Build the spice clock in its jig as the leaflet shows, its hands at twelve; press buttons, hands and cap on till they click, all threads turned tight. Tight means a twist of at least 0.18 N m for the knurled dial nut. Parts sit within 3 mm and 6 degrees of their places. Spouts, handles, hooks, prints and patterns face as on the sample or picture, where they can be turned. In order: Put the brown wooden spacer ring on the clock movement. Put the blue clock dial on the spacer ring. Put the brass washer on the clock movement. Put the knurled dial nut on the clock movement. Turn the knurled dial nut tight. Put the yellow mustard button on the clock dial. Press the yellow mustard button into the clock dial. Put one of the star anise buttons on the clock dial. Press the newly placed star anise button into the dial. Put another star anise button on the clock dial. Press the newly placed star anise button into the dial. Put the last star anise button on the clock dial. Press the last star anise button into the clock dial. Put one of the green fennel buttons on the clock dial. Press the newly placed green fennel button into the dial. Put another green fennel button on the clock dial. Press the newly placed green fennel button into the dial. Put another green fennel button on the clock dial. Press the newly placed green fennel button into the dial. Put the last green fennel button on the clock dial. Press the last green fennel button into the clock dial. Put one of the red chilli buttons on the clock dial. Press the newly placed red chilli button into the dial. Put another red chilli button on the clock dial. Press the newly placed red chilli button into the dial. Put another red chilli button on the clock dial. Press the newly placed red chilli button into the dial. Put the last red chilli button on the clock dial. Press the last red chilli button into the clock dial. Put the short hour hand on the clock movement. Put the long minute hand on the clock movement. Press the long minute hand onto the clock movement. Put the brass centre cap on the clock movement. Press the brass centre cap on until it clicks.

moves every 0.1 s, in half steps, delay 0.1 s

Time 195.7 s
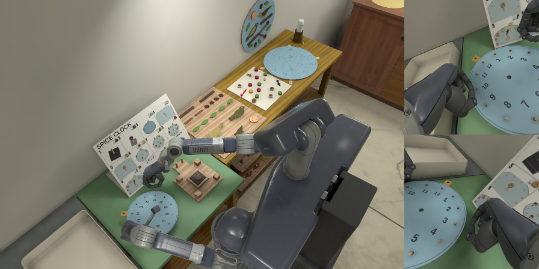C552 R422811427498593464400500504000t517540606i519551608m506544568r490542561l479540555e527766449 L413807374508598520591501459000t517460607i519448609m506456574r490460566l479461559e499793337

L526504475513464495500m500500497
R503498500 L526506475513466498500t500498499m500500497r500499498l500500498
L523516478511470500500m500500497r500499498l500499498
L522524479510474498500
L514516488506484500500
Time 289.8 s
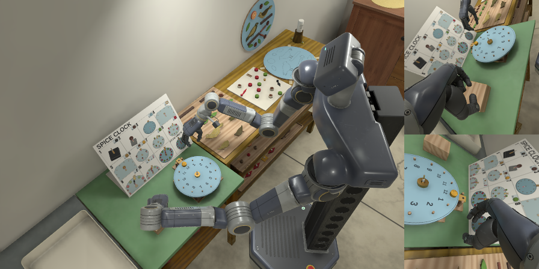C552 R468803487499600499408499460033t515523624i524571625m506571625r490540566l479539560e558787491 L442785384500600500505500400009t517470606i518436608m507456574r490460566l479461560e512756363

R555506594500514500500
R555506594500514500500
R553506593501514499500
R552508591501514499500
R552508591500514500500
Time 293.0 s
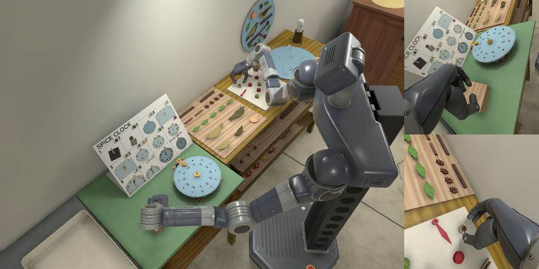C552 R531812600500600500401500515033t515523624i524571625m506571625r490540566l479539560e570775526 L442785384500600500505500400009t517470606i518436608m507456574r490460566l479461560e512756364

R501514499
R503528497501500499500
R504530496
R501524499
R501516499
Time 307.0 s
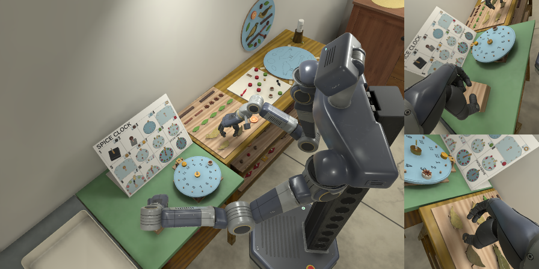C552 R512806498500600500401500516033t515523625i524571625m506571625r490540566l479539560e601791470 L442785384500600500505500400009t517470606i518436608m507456574r490460566l479461560e512756364

R565506580501506499500
R565504580501504499500
R567504581500504500500
R565506582500506500500
R564506581501506499500
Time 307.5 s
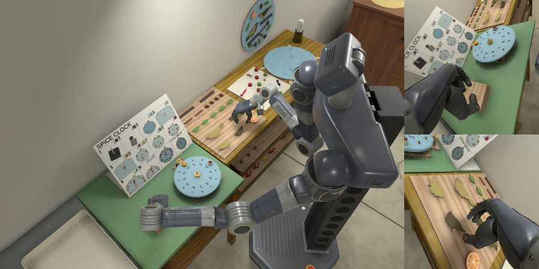C552 R530808521500600500402500521033t515523625i524571625m506571625r490540566l479539560e599791465 L442785384500600500505500400009t517470606i518436608m507456574r490460566l479461560e512756364

R565504580501506499500
R565504580
R565504580499504499500
R565506580499506499500
R564506581500506500500
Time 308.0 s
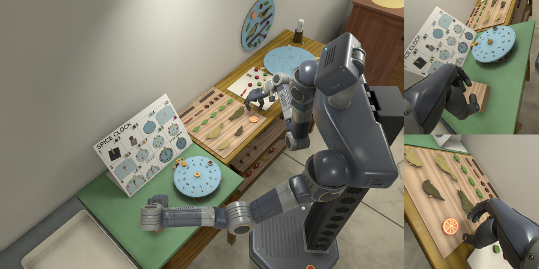C552 R548809543500600500403500526033t515523625i524571625m506571625r490540566l479539560e586793474 L442785384500600500505500400009t517470606i518436608m507456574r490460566l479461560e512756364

R565504582501506499500
R565504580501506499500e475490577
R565504577
R562504574501504499500
R550502560
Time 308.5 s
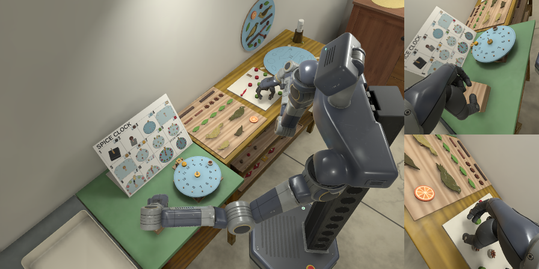C552 R566811565500600499405500530033t515523625i524571625m506571625r490540566l479539560e577791495 L442785384500600500505500400009t517470606i518436608m507456574r490460566l479461560e512756364

R537500542
R521500522
hold
hold
hold
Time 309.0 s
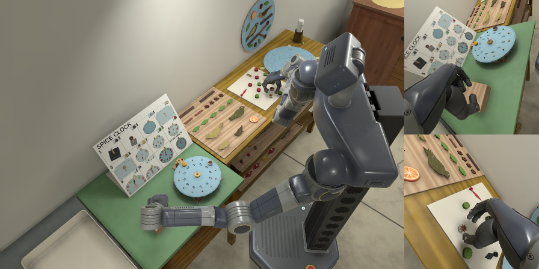C552 R574811575500600500405500531033t515523625i524571625m506571625r490540566l479539560e577788506 L442785384500600500505500400009t517470606i518436608m507456574r490460566l479461560e512756364

hold
hold
hold
R500498497
hold
hold
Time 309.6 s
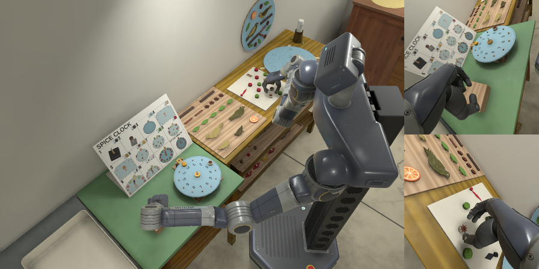C552 R574811575501600500405501531033t515523625i524571625m506571625r490540566l479539560e576788505 L442785384500600500505500400009t517470606i518436608m507456574r490460566l479461560e512756364

hold
R503516500
R504532498
R504534498500500503500
R503526500
R501518499500500500500
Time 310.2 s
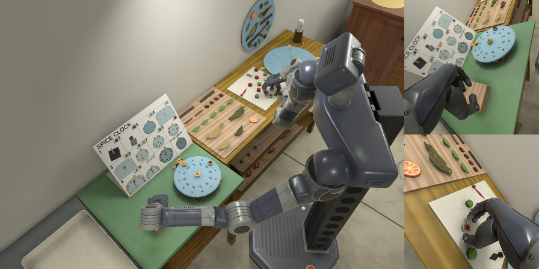C552 R574817575500600500405500531033t515523625i524571625m506571625r490540566l479539560e577789503 L442785384500600500505500400009t517470606i518436608m507456574r490460566l479461560e512756364

R501508499
R501502499
hold
Rt500510499i500492500m500492500
Rt500503499i500498500m500499500
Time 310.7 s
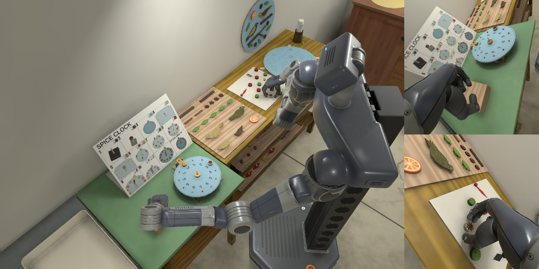C552 R574819575500600500405500531033t515523625i524571625m506570625r490540566l479539560e577789502 L442785384500600500505500400009t517470606i518436608m507456574r490460566l479461560e512756364

Rt501508498i500497499m500498499r500500498l500500499
Rt501511497i499496498m500496498r500500497l500500497
Rt501514497i499493499m499493498r500500497l501500497
Rt499495501i500503501m500502501r500500501l500500501
Rt500499500i500501500m500500501l500500501
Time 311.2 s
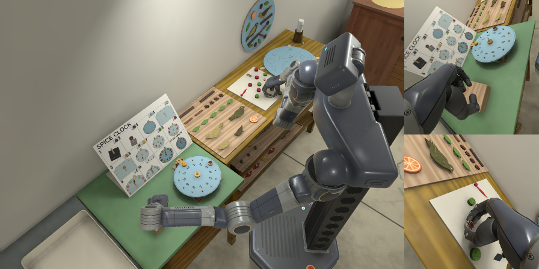C552 R574819575500600500405500531018t516533623i523565625m506566624r490540564l479539557e577789502 L442785384500600500505500400009t517470606i518436608m507456574r490460566l479461560e512756364

Rt500505499i500497499m500497499r500500499l500500499
Rt501512497i499493499m500493498r500500497
Rl501501497
R497488492i499494499m500494498r500500497
R486468479500502500500t500510497r500500497l501501498
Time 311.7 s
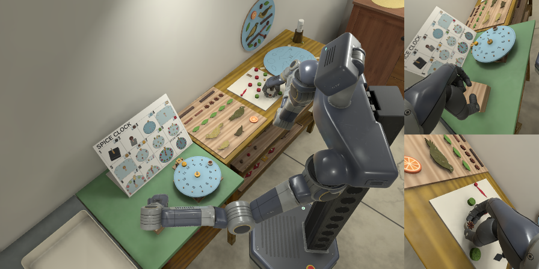C552 R574819575500600500405500532017t516533623i523565625m506565625r490540562l479540556e577789502 L442785384500600500505500400009t517470606i518436608m507456574r490460566l479461560e512756364

R469462460m500494498l500500498
R448474438500502500500r500500497l500500498
R436484422500504500500
R433490416500506500500t501511497r500501497l500501498
R433492416499508501500
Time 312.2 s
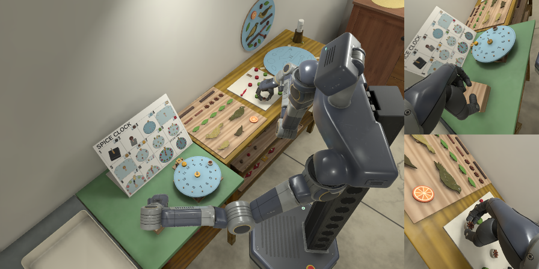C552 R561812560501600500406501534017t515533623i523565625m506565625r490540558l479541553e578792489 L442785384500600500505500400009t517470606i518436608m507456574r490460566l479461560e512756364

R433494419500508503500
R435494420500506503500r499501499l500501499
R433494419499506501500
R432494421500508500500
R433494419500508500500r500502499
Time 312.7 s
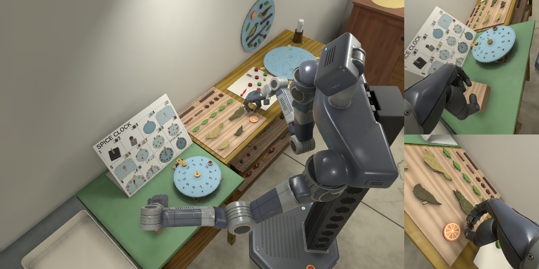C552 R542810538500600500409500541017t515533623i523565625m506565625r490542556l478542551e592792468 L442785384500600500505500400009t517470606i518436608m507456574r490460566l479461560e512756364

R435494420499506501500
R435494420499506501500
R437494418499508501500
R440494415499508501500
R443494412499508501500
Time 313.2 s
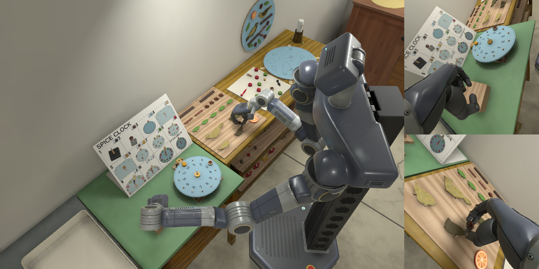C552 R523809515500600500412500547017t515533623i523565625m506565625r490543556l478542551e604789464 L442785384500600500505500400009t517470606i518436608m507456574r490460566l479461560e512756364

R448494409499508501500
R455494407500508500500
R460494405500508500500
R464494404499506501500
R465494402499506501500
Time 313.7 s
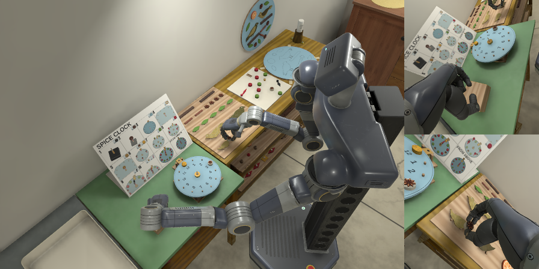C552 R510807489500600500415500553017t515533623i523565625m506565625r490543556l478542551e603791472 L442785384500600500505500400009t517470606i518436608m507456574r490460566l479461560e512756364

R465494402500508500500
R462494402500508500500
R462492402497508500500
R465492402497508500500
R466494401500508500500e380482509
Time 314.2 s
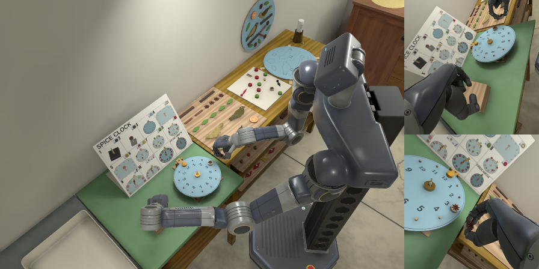C552 R499806462500600500419500558017t515533623i523565625m506565625r490543556l478542551e582793483 L442785384500600500505500400009t517470606i518436608m507456574r490460566l479461560e512756364

R466494401500506500500
R464492404499506499500
R464494404497504500500
R470496415497504500500
R479502437
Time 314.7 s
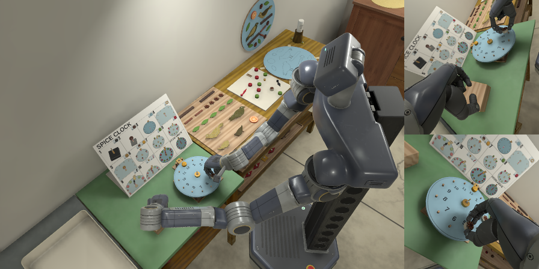C552 R489805435500600501422500563017t515533623i523565625m506565625r490543556l478542551e553786478 L442786384500600500505500400009t517470606i518436608m507456574r490460566l479461560e512756364

R489502462
R497500486
R501500499
Ri499494498m499495499
hold
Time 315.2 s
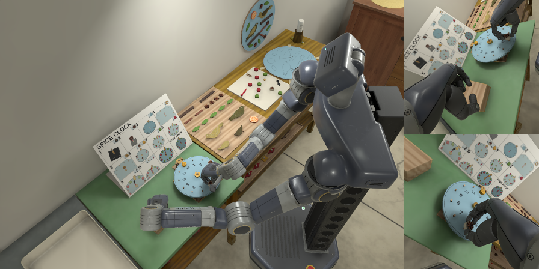C552 R486805427500600500423500564017t515533623i523565625m506565625r490543556l478542551e547782472 L442785384500600500505500400009t517470606i518436608m507456574r490460566l479461560e512756363

hold
hold
R503498506
hold
hold
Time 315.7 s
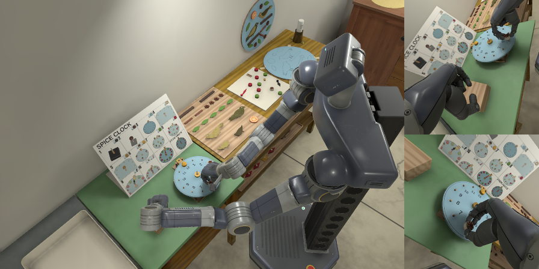C552 R486805428500600500423500564017t515533623i523564625m505565625r490543556l478542551e547782472 L442785384500600500505500400009t517470606i518436608m507456574r490460566l479461560e512756364

hold
R503506500501492501500
R504514498501484501500
R504516498500488500500
R501514501
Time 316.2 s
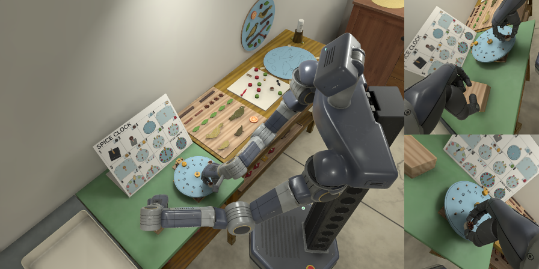C552 R487807427500600500419500558017t515533623i523564625m505565625r490543556l478542551e548783474 L442785384500600500505500400009t517470606i518436608m507456574r490460566l479461560e512756364

R501512501
R501508501t501508498i500495499m500496499
Rt500503500i500498500m500499500
Rt500499500i500501500m500501500
Rt500498500i499502500m500502500
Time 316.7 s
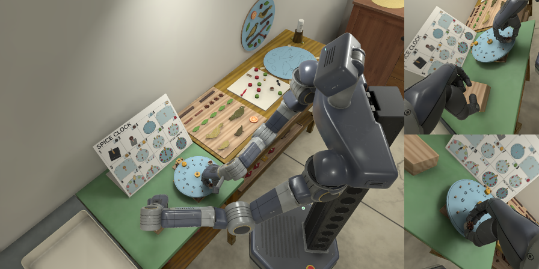C552 R487810427500600500418500557018t515532624i524565625m505565625r490543556l478542551e550784474 L442785384500600500505500400009t517470606i518436608m507456574r490460566l479461560e512756364

Rt500498500i500503500m500503500
Ri500502500
Rt500499500
Rt500497500r500498504l501498503
Rt500497500l500499503
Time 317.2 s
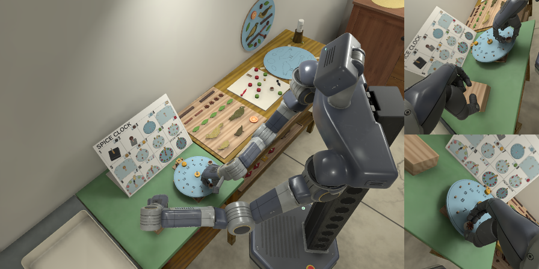C552 R486810427500600500418500557023t515529624i523568625m505568625r490543556l478542551e550784474 L442785384500600500505500400009t517470606i518436608m507456574r490460566l479461560e512756364

Rt500497500m501500500r500498507l500499504
Ri500501500r500500504l500499502
Rr500500504l501498504
Rt500499500r500500502
Rt500503500i500497500m500495500r500499503l501499503
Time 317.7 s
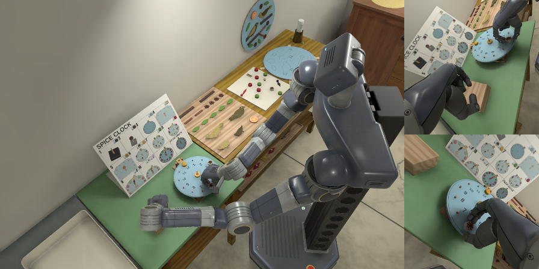C552 R487810427500600500418500557027t515526624i523568625m506568625r490541563l478539557e550784474 L442785384500600500505500400009t517470606i518436608m507456574r490460566l479461560e512756364

Ri500494500
R504500501t500503500i500496500m500495499
R504498501500506500500t500503500i500496500m500499499
R504498501500512500500i500501500
Rt500500501
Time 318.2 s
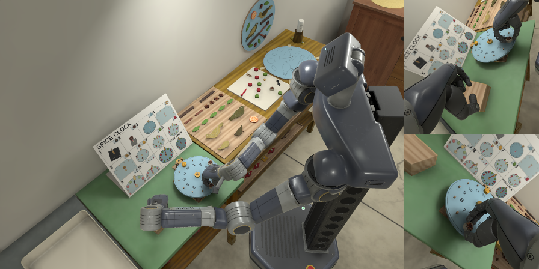C552 R487809427500600500420500560020t515529624i524564626m506564625r490540566l479539559e549784474 L442785384500600500505500400009t517470606i518436608m507456574r490460566l479461560e512756364

Rt500501500i500499500m500499500
Rt500500499m500499500
Rt500499499i500499500m500501500
Rt500497500i500502500m500502500
Ri500503500m500503500
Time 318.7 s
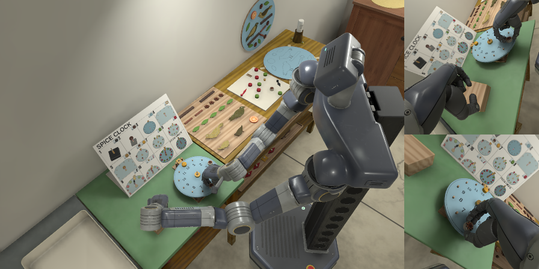C552 R487809427500600500421500562021t515529624i524565626m506565625r490540566l479539559e549783473 L442785384500600500505500400009t517470606i518436608m507456574r490460566l479461560e512756364

hold
Rt500499500i500502500
Rt500499500m500501500
Rt500499500
Rt500499500
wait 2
R500500500t500504501i500494500m500495500
hold
R501498501500494500500t500505500i500493500m500495500
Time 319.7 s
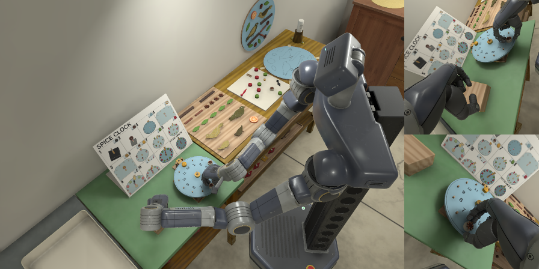C552 R487810427500600500421500562026t515526624i524567626m507567625r490540566l479539559e549783473 L442785384500600500505500400009t517470606i518436608m507456574r490460566l479461560e512756364

R501498501500486500500t500506500i500497500m500499500
Rt501505499i499497499m500498499
Rt501506499i499497499m500497499r500500499
Rt500501499i500499499m500499499
Rt500498500i500501500m500501500r500500501
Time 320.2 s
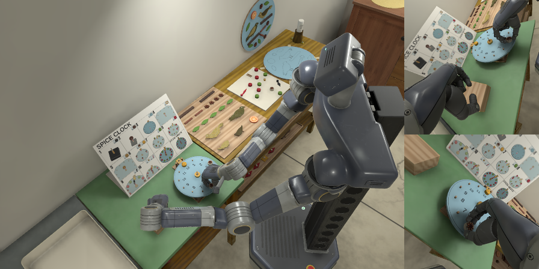C552 R487810427500600500418500557018t515530625i524563626m507565626r490540566l479539559e550784474 L442785384500600500505500400009t517470606i518436608m507456574r490460566l479461560e512756364

Rt500497500i500502500m500502500r500500501
Rt500496500i500504500m500504500
Rt500495500i500505500m500505500
Rt500497500i500505500m500502500
Ri500502500
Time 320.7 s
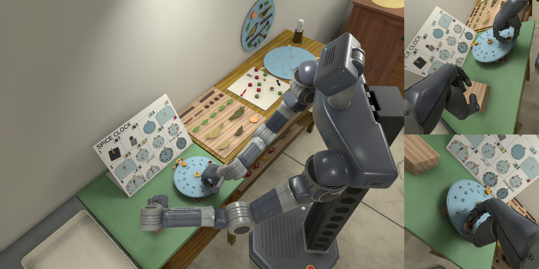C552 R487810427500600500418500557027t515526625i524567626m507569626r490540566l479539559e550784474 L442785384500600500505500400009t517470606i518436608m507456574r490460566l479461560e512756364

hold
hold
R503492503499498499500t500501500
R502482504
R497478506499498501500
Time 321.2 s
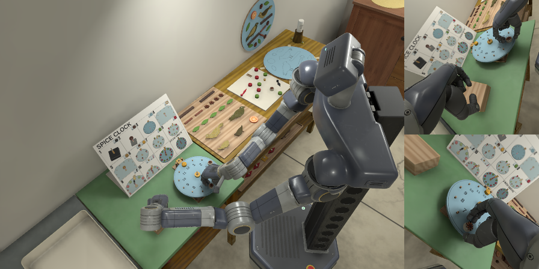C552 R487809427501600500417501556029t515525625i524569626m507569626r490540566l479539559e550784474 L442785384500600500505500400009t517470606i518436608m507456574r490460566l479461560e512756364

R492480509
R482488516
R475500521
R484514515
R495520506e500500508
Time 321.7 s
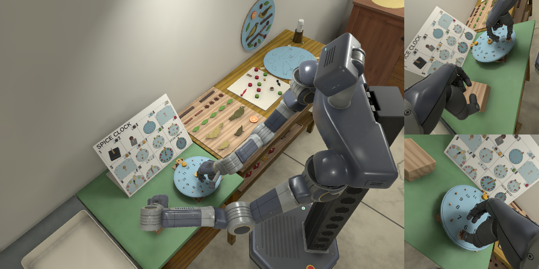C552 R482806431500600500417500556029t515525625i524569626m507569626r490540566l479539559e548783475 L442785384500600500505500400009t517470606i518436608m507456574r490460566l479461560e512756364

R503524503
R504530501
R503530503t502501500
Rt502501500
hold
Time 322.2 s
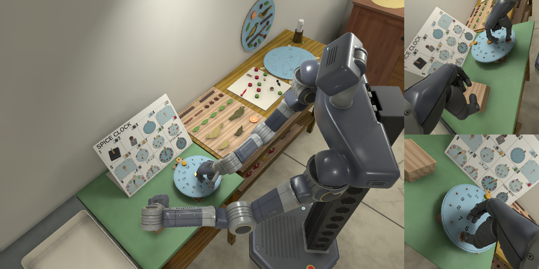C552 R482807430500600498417501555030t513524624i524569626m507569626r490540566l479539559e548783476 L443785384500600500505500400009t517470606i518436608m507456574r490460566l479461560e512756364

Rt503502500
R506524503
R506508503t504503500
R506488505t504500501i500502500m500502500
R509474522
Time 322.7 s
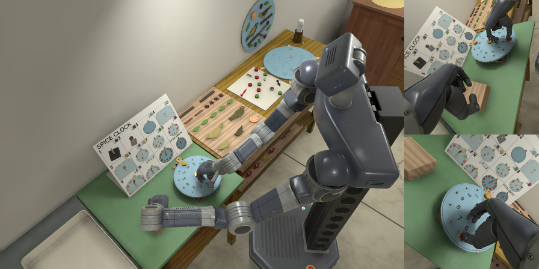C552 R482807431501600498417502555029t515525624i524569626m507569626r490540566l479539559e548783476 L442786384500600500505500400009t517470606i518436608m507456574r490460566l479461560e512756364

R520468543t500498500
R534478569501502501500t498498500
R539492590
R539502599
R541506600
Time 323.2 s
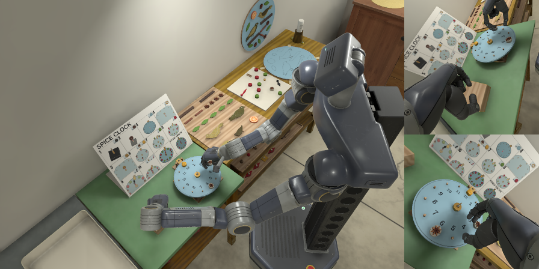C552 R488802448500600499417500556033t516523625i524571626m507571626r490540566l479539559e556787482 L442785384500600500505500400009t517470606i518436608m507456574r490460566l479461560e512756363

R541506600500502500500
R541506600
R541506597
R541506597503502500500
R541506600
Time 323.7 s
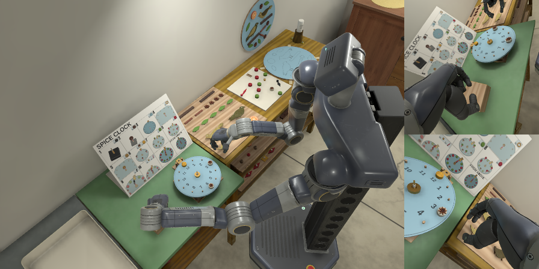C552 R499804475500600499418501557033t515523625i524571626m507571626r490540566l479539559e583793483 L442785384500600500505500400009t517470606i518436608m507456574r490460566l479461560e512756364

R539506599501502501500
R541506597
R542506599500502500500
R542506599
R543506597
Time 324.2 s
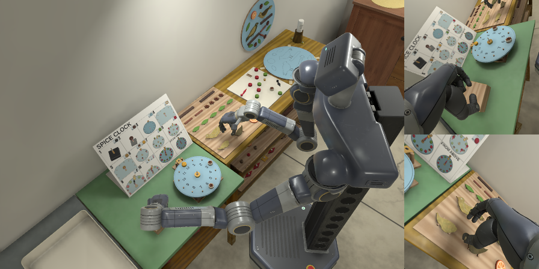C552 R510805503500600499419501559033t515523625i524571626m507571626r490540566l479539559e598792473 L442785384500600500505500400009t517470606i518436608m507456574r490460566l479461560e512756364

R549506594
R555506591503502500500
R560506588
R566506585500502500500
R567506584
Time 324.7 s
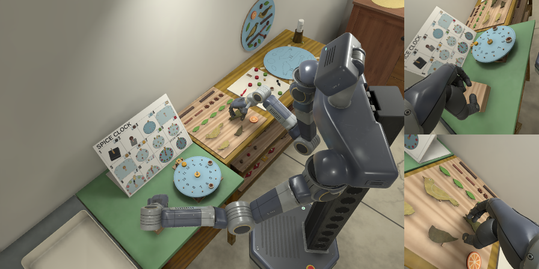C552 R525807528500600500420500559033t515523625i524571626m507571626r490540566l479539559e597791467 L442785384500600500505500400009t517470606i518436608m507456574r490460566l479461560e512756364

R568506582
R568506582501502499500
R570506581
R570506581
R570504581
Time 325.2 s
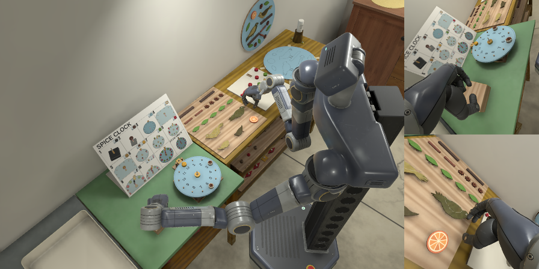C552 R544809551500600499420500561033t515523625i524571626m507571626r490540566l479539559e588793472 L442785384500600500505500400009t517470606i518436608m507456574r490460566l479461560e512756364

R570504581500502500500
R570506581e479496567
R570506581501502499500
R570504581501502499500
R568504579
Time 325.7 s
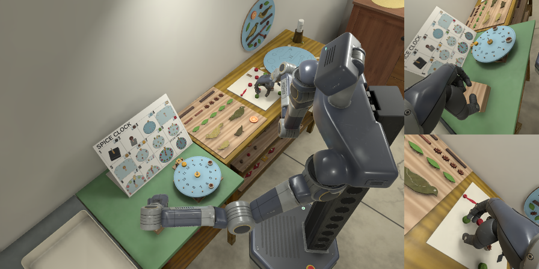C552 R563811574500600499421500562033t515523625i524571626m507571626r490540566l479539559e581792490 L442785384500600500505500400009t517470606i518436608m507456574r490460566l479461560e512756364

R564504575
R553504563
R540502545
R523500522
hold
